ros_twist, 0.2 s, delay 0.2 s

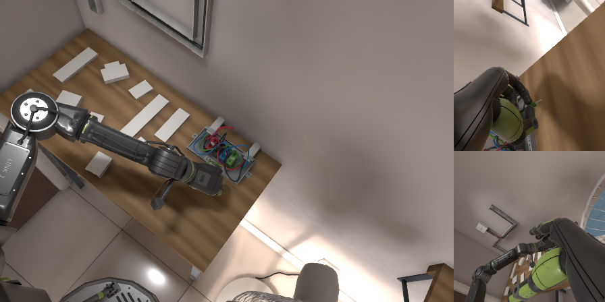R 307 -169 384, -11 99 -1, 99 11 -1, 96, tips 15 -12 123, 21 106 124, 4 106 125, -13 107 122, -28 104 102. L 569 150 57, 30 17 -94, -53 85 -2, 0, tips 18 -37 106, 19 -54 109, 6 -45 62, -10 -43 56, -22 -42 50. Base. Camera 321 -88 1043, 33 27 -90, 80 -59 11

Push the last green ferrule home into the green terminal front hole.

right_twist: {linear: {x: 0.000, y: 0.000, z: 0.000}, angular: {x: 0.00, y: 0.00, z: 0.00}}
right_gripper: {position: 0.096}
right_thumb: {thumb_x: 0.000, thumb_y: 0.000, thumb_z: 0.000}
right_index: {index_x: 0.000, index_y: 0.000, index_z: 0.000}
right_middle: {middle_x: 0.000, middle_y: 0.000, middle_z: 0.000}
right_ring: {ring_x: 0.000, ring_y: 0.000, ring_z: 0.000}
right_little: {little_x: 0.000, little_y: 0.000, little_z: 0.000}
left_twist: {linear: {x: 0.126, y: 0.043, z: 0.034}, angular: {x: 0.38, y: -0.61, z: 0.08}}
left_gripper: {position: 0.000}
left_thumb: {thumb_x: 0.000, thumb_y: 0.000, thumb_z: 0.000}
left_index: {index_x: 0.000, index_y: 0.000, index_z: 0.000}
left_middle: {middle_x: 0.000, middle_y: 0.000, middle_z: 0.000}
left_ring: {ring_x: 0.000, ring_y: 0.000, ring_z: 0.000}
left_little: {little_x: 0.000, little_y: 0.000, little_z: 0.000}
cmd_vel: {linear: {x: 0.000, y: 0.000}, angular: {z: 0.00}}
